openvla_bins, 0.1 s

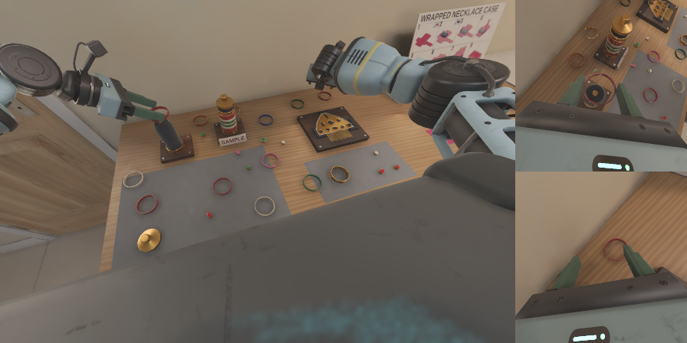R 262 -364 709, 26 -20 94, 93 32 -19, 78. L -282 -170 473, 56 2 83, 60 68 -42, 58. Base. Camera 1328, 0 -53 -85

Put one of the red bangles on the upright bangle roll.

137 129 137 128 131 133 181 128 128 128 128 128 128 112 128 128 128
